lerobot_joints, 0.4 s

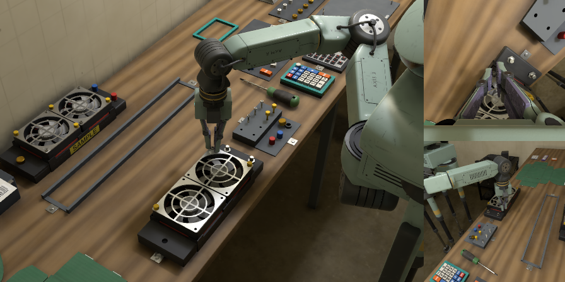R joints 65 109 -79 122 -69 89 111, 618 0 79, 0 0 -100, -78 -62 0, 8. Torso joints 575. Base. Camera 20 813 1025, 43 -59 -68, -80 -60 1
{"j1.pos": 64.6, "j2.pos": 108.6, "j3.pos": -78.5, "j4.pos": 121.7, "j5.pos": -68.5, "j6.pos": 89.5, "j7.pos": 110.6, "grip.pos": 6, "t1.pos": 574.6, "forward.pos": 0.0, "left.pos": 0.0, "turn_left.pos": 0.0}

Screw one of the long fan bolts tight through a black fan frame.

{"j1.pos": 65.9, "j2.pos": 112.5, "j3.pos": -80.0, "j4.pos": 122.5, "j5.pos": -66.0, "j6.pos": 86.1, "j7.pos": 159.6, "grip.pos": 0, "t1.pos": 573.8, "forward.pos": 0.0, "left.pos": -0.1, "turn_left.pos": 0.0}
